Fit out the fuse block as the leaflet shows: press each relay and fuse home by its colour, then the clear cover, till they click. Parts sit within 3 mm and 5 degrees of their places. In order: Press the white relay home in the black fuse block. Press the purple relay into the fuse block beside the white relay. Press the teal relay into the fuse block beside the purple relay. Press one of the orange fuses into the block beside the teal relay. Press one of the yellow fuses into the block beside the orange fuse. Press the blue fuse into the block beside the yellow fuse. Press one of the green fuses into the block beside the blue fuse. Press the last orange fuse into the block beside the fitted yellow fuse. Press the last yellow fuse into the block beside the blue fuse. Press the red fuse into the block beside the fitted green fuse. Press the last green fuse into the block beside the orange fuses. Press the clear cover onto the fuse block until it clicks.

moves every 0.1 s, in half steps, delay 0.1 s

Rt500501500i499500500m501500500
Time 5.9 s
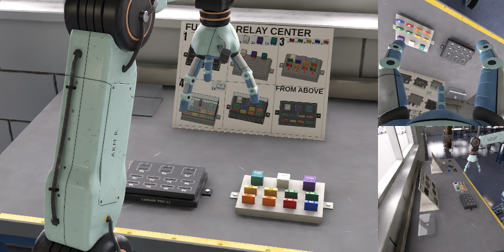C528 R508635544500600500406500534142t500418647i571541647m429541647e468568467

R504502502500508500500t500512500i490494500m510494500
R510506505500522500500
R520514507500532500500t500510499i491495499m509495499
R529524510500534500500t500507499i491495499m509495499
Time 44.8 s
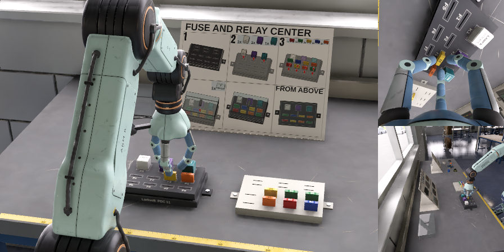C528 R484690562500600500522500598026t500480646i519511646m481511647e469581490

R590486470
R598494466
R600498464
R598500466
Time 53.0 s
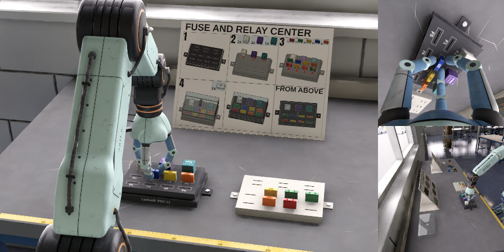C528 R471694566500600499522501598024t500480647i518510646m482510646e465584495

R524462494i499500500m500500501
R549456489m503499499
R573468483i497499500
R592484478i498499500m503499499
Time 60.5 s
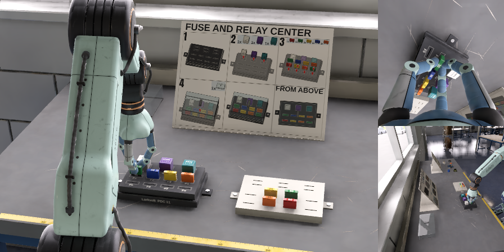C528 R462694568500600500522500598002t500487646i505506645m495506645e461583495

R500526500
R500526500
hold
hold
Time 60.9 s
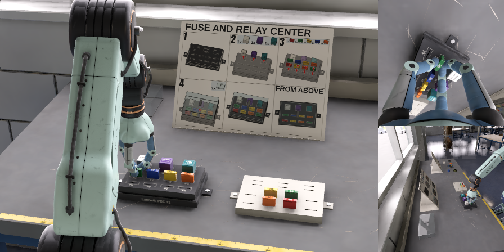C528 R461695568500600501522499598002t500488646i505506644m495506645e461584496

R500510498t500518490i480486484m520486484
R500504498t500506497i493495496m507495496
R500502500t500499500i501500500m499500500
R500502500t500497500i502501500m498501500
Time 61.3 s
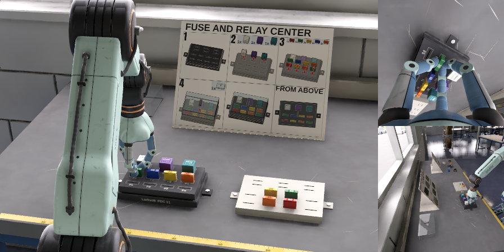C528 R462695568500600500522500598004t500487646i505506645m494506645e461584496

R500502498t500496500i504502500m496502500
R500500498t500493500i508503500m492503500
Ri510503501m491503501
R498494500t500498500i509502501m491502501
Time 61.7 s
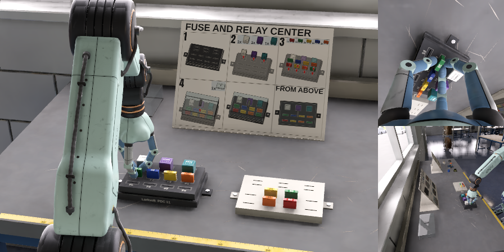C528 R462695568500600500522500598016t500480646i511509645m489509645e461584496

R498484500i505501501m496501501
R504474500
R522464493
R545456485m500499500
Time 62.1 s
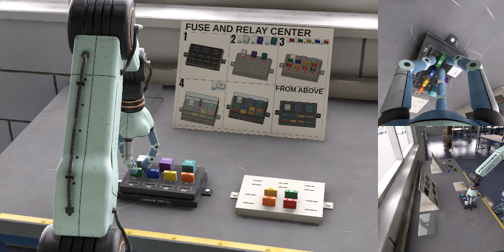C528 R462691567501600500522500598024t500480646i517510646m483511646e461583494

R570466474
R588484467
R598496466
R598498466
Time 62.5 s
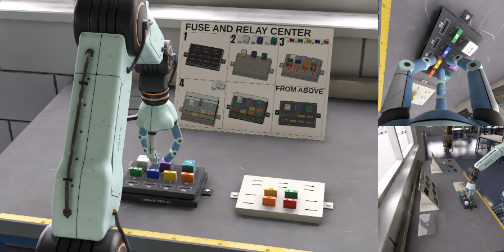C528 R478685562500600500522500598024t500480646i517510646m483510646e465579488

R596500466
R596500466
R594500466
R596500466
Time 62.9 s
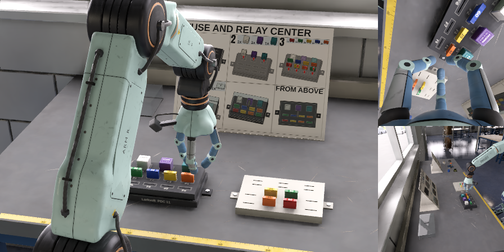C528 R499685554500600500522500598024t500480646i517510646m483510646e472578485

R598500466
R596502466
R594506466
R592510468
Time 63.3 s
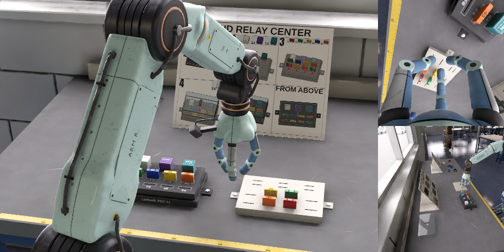C528 R521685547500600500522500598024t500480646i517510646m483510646e480579483

R582524471
R562538478
R533546486
R512546495
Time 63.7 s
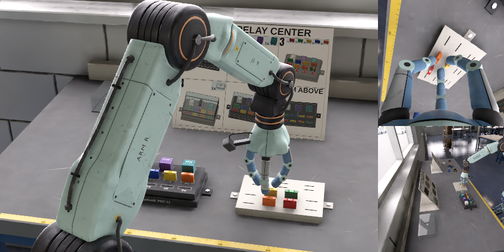C528 R536691541500600500522500598024t500480646i517510646m483510646e488583485

R502534498
R500522500
R500510500
R500504500
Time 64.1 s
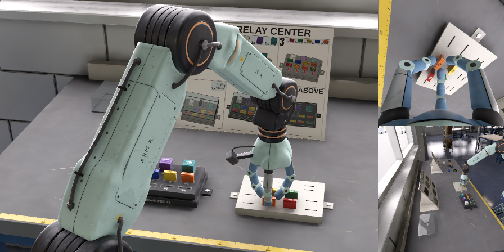C528 R537698541500600500522500598024t500480646i517510646m483510646e490586487

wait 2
Rt500504500i497498500m504498500
hold
Ri497498500m504498500
Rt500504500i496498500m504498500
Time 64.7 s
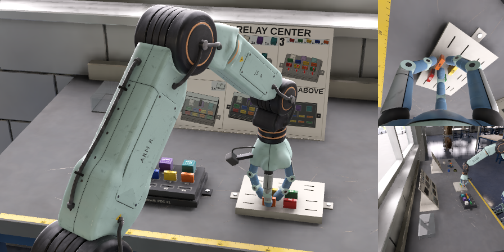C528 R537698541500600500522500598019t500483646i516509646m485508647e491586487

Ri496498500m504498500
Rt500504500i496498500m504498500
Rt500499500i496497500m500499500
Rt500498500i496497500m499500500
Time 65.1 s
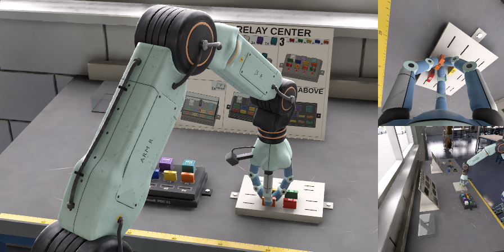C528 R537698541500600500522500598013t500485647i512508647m489507647e491586487

Ri495496500
Ri495496500
Rt500505498i495496497m506496497
Rt500515493i484490488m518489489
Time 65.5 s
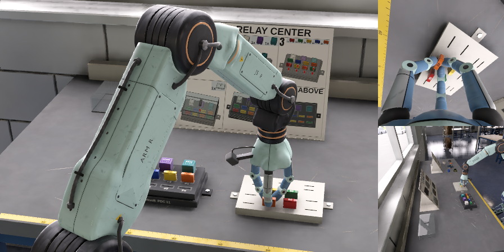C528 R537698541500600500522500598012t500483647i508506648m488507647e491586487

Rt500524487i475485478m527484479
Rt500525485i474483475m526484477
R500492500i474483476m526484478
R500478500
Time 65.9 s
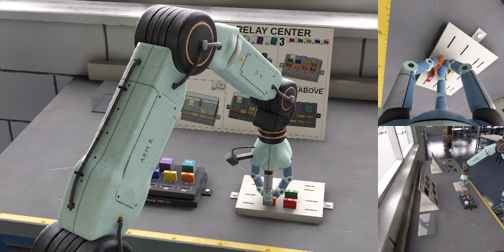C528 R537698541500600500522500598003t500486646i504505645m494505644e491586487

R496458502i475483477
R490434503
R465426510
R433442518
